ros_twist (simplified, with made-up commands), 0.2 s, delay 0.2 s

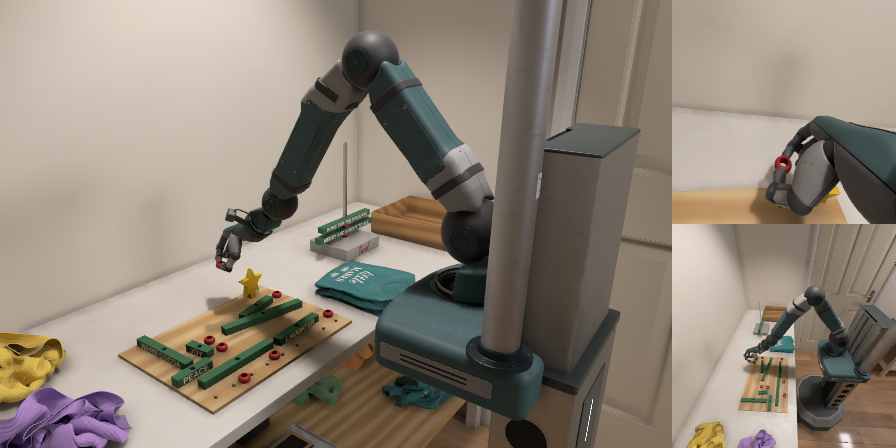R 629 76 858, 22 41 -88, 89 -46 0, 9, tips 18 30 107, 18 63 108, 6 44 64. Base. Camera -283 837 1371, 57 -75 -33, -80 -61 0

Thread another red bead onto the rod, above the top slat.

twist: {linear: {x: -0.006, y: -0.194, z: 0.127}, angular: {x: -0.01, y: -0.05, z: -0.33}}
gripper: {position: 0.000}
thumb: {thumb_x: 0.000, thumb_y: 0.000, thumb_z: 0.000}
index: {index_x: 0.000, index_y: 0.000, index_z: 0.000}
middle: {middle_x: 0.000, middle_y: 0.000, middle_z: 0.000}
cmd_vel: {linear: {x: 0.000, y: 0.000}, angular: {z: 0.00}}
